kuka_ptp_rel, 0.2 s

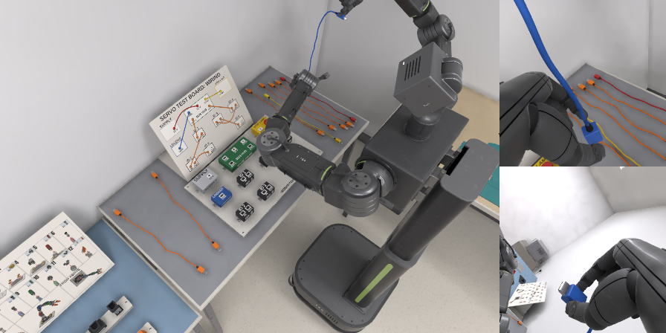R joints 95 66 -56 92 153 -73 -57, 443 -216 1387, 21 64 -74, -12 77 63, 5, tips 12 27 104, 13 51 105, 6 38 52, -9 36 47, -18 35 42. L joints 74 2 -81 82 50 -60 69, 519 -192 1025, -14 -34 -93, -93 36 1, 19, tips 13 -17 105, 13 -62 106, 5 -37 62, -8 -34 55, -18 -33 50. Torso joints 791. Base. Camera -28 724 2067, 38 -40 -84, -74 -67 -2

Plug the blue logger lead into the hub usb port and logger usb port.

R: GRIP(0.0)
L: PTP_REL {A1 -0.02, A2 0.05, A3 0.02, A4 0.16, A5 -0.06, A6 -0.09, A7 0.08}
L: GRIP(19.2)
